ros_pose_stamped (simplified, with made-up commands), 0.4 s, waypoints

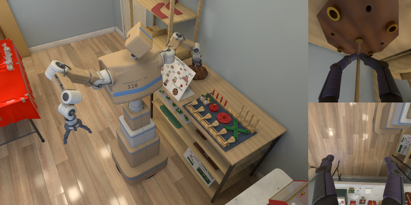R 287 -520 345, 0 0 -100, 0 100 0, 126, tips 0 -74 146, 0 74 147. L -147 766 102, -31 44 -84, -78 -63 -5, 1, tips 0 7 146, 0 -11 146. Base. Camera 1149 -550 1417, -59 37 -72, 52 85 2
right_pose: {position: {x: 0.2868, y: -0.5203, z: 0.3454}, orientation: {x: 0.000, y: -1.000, z: 0.000, w: 0.001}}
right_gripper: {position: 0.1261}
right_thumb: {thumb_x: 0.0000, thumb_y: -0.0744, thumb_z: 0.1461}
right_index: {index_x: 0.0000, index_y: 0.0736, index_z: 0.1467}
left_pose: {position: {x: -0.1474, y: 0.7657, z: 0.1024}, orientation: {x: -0.870, y: 0.406, z: 0.242, w: 0.141}}
left_gripper: {position: 0.0015}
left_thumb: {thumb_x: 0.0000, thumb_y: 0.0067, thumb_z: 0.1456}
left_index: {index_x: 0.0000, index_y: -0.0114, index_z: 0.1464}
base: {forward: 0.0000, left: 0.0000, turn_left: 0.000}

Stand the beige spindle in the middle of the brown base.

right_pose: {position: {x: 0.2869, y: -0.5201, z: 0.3455}, orientation: {x: 0.000, y: -1.000, z: 0.000, w: 0.001}}
left_pose: {position: {x: -0.1475, y: 0.7653, z: 0.1022}, orientation: {x: -0.870, y: 0.406, z: 0.242, w: 0.141}}
left_gripper: {position: 0.0209}
left_thumb: {thumb_x: 0.0000, thumb_y: 0.0212, thumb_z: 0.1453}
left_index: {index_x: 0.0000, index_y: -0.0231, index_z: 0.1461}
